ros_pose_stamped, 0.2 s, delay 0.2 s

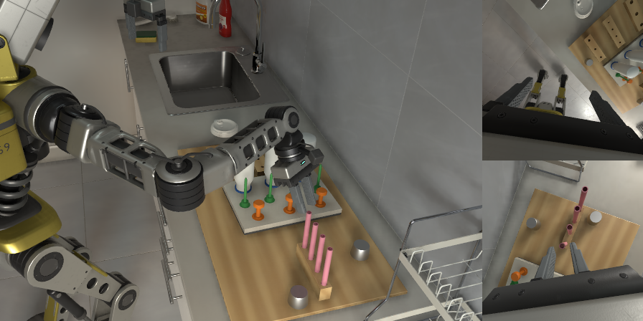R 346 -625 180, 0 -41 -91, -100 1 0, 29. L 401 -50 396, 0 0 -100, 0 -100 0, 110. Base. Camera -454 -1072 949, 63 51 -58, 64 -77 2
right_pose: {position: {x: 0.3455, y: -0.6246, z: 0.1802}, orientation: {x: 0.689, y: -0.695, z: 0.147, w: 0.145}}
right_gripper: {position: 0.0286}
left_pose: {position: {x: 0.4005, y: -0.0497, z: 0.3963}, orientation: {x: 1.000, y: 0.000, z: 0.000, w: 0.000}}
left_gripper: {position: 0.1100}
base: {forward: 0.0000, left: 0.0000, turn_left: 0.000}

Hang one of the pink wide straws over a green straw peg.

right_pose: {position: {x: 0.3453, y: -0.6362, z: 0.1440}, orientation: {x: 0.689, y: -0.695, z: 0.148, w: 0.145}}
left_pose: {position: {x: 0.4007, y: -0.0496, z: 0.3962}, orientation: {x: 1.000, y: 0.000, z: 0.000, w: 0.000}}
